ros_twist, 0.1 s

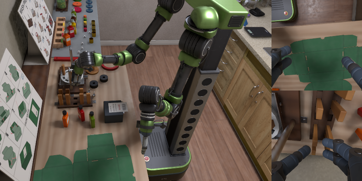R 670 -11 162, 34 5 -94, -21 98 -3, 20, tips 0 -19 145, 12 18 147, -12 18 147. L 342 510 263, 0 0 -100, 17 99 0, 90, tips 0 54 145, 12 -53 147, -12 -53 147. Base. Camera 550 1103 1170, -17 -70 -69, -98 15 9

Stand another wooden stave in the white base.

right_twist: {linear: {x: 0.086, y: 0.108, z: -0.068}, angular: {x: 0.08, y: -0.15, z: -0.41}}
right_gripper: {position: 0.020}
right_thumb: {thumb_x: 0.000, thumb_y: 0.000, thumb_z: 0.000}
right_index: {index_x: 0.000, index_y: 0.000, index_z: 0.000}
right_middle: {middle_x: 0.000, middle_y: 0.000, middle_z: 0.000}
left_twist: {linear: {x: 0.000, y: 0.000, z: 0.000}, angular: {x: 0.00, y: 0.00, z: 0.00}}
left_gripper: {position: 0.090}
left_thumb: {thumb_x: 0.000, thumb_y: 0.000, thumb_z: 0.000}
left_index: {index_x: 0.000, index_y: 0.000, index_z: 0.000}
left_middle: {middle_x: 0.000, middle_y: 0.000, middle_z: 0.000}
cmd_vel: {linear: {x: 0.000, y: 0.000}, angular: {z: 0.00}}
